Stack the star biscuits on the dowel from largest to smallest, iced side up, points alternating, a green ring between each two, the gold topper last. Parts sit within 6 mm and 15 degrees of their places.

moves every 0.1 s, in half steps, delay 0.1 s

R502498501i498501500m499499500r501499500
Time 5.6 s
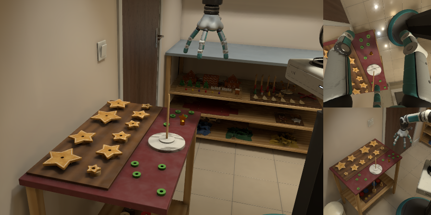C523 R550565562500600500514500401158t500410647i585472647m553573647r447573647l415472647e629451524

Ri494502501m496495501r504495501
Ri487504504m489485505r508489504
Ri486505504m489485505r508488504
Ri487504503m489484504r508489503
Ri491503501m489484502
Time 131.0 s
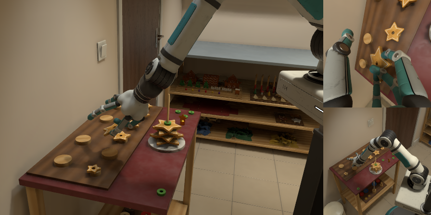C523 R469607477446580524546553429075t500407646i530488649m494492630r478526649l414472647e564474465

R529462522491464492500
R533462527491464495500
R536464529492464498500
R539464528492464498500
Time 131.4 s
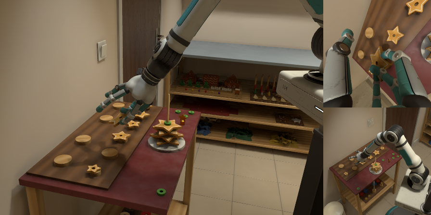C523 R474600480446584507564547439075t500407646i530488649m494492630r478526649l414472647e571468472

R541464529493464500500
R542468531492462502500
R540468531492462505500
R540470531491464506500
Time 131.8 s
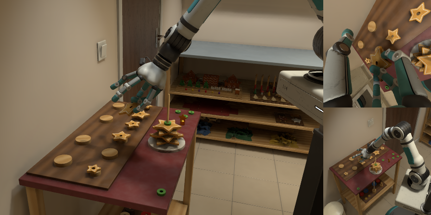C523 R482593486447584488579544457075t500407646i530488649m494492630r478526649l414472647e580462479

R541472529491466506500
R539476528492464509500
R537478527491464511500
R537482527491466511500
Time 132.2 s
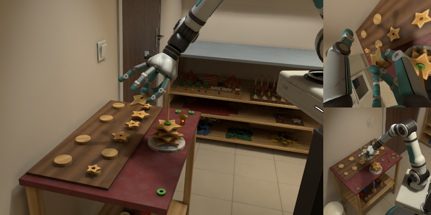C523 R491586492448578466585548480075t500407646i530488649m494492630r478526649l414472647e586460487

R537486527490466513500
R539488528489466514500
R540492531489468514500
R542496531488472516500
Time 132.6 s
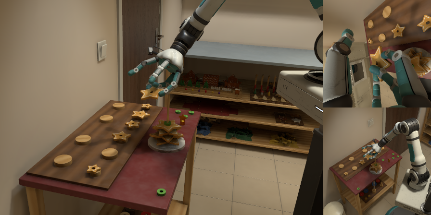C523 R499583498452570448583555498075t500407646i530488649m494492630r478526649l414472647e586463496

R544500532485474517500
R544502532486478515500
R539504528488484512500
R532506520490490508500
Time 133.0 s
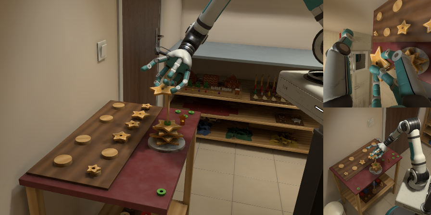C523 R507583504454560435577564506075t500407646i530488649m494492630r478526649l414472647e585467503

R523506512491494506500
R513502506
hold
hold
